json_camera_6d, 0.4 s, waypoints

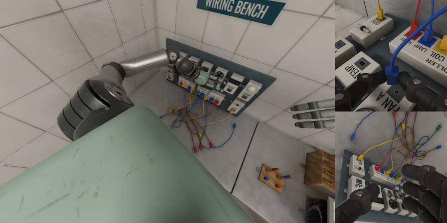R 392 11 316, -25 17 95, -96 7 -26, 27, tips 0 -23 145, 23 21 146, 0 21 146, -23 21 146. L 264 -145 673, 77 35 53, -51 -14 85, 10, tips 0 16 145, 23 -76 146, 0 -12 146, -23 -76 146. Base. Camera 1571, 0 -54 -84
{"right": {"position": [0.392, 0.011, 0.316], "rotation": [0.114, 0.983, -0.147, -0.962, 0.073, -0.262], "gripper": 0.027, "thumb": [0.000, -0.023, 0.145], "index": [0.023, 0.021, 0.146], "middle": [0.000, 0.021, 0.146], "ring": [-0.023, 0.021, 0.146]}, "left": {"position": [0.264, -0.145, 0.673], "rotation": [-0.370, 0.926, -0.072, -0.513, -0.139, 0.847], "gripper": 0.010, "thumb": [0.000, 0.016, 0.145], "index": [0.023, -0.076, 0.146], "middle": [0.000, -0.012, 0.146], "ring": [-0.023, -0.076, 0.146]}, "base": [0.000, 0.000, 0.000]}

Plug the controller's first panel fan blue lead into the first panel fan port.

{"right": {"position": [0.392, 0.011, 0.316], "rotation": [0.114, 0.983, -0.147, -0.962, 0.073, -0.262], "gripper": 0.027, "thumb": [0.000, -0.023, 0.144], "index": [0.023, 0.022, 0.146], "middle": [0.000, 0.022, 0.146], "ring": [-0.023, 0.022, 0.146]}, "left": {"position": [0.263, -0.146, 0.675], "rotation": [-0.363, 0.929, -0.075, -0.518, -0.134, 0.845], "gripper": 0.000, "thumb": [0.000, 0.000, 0.138], "index": [0.023, -0.076, 0.146], "middle": [0.000, 0.013, 0.134], "ring": [-0.023, -0.076, 0.146]}, "base": [0.000, 0.000, 0.000]}
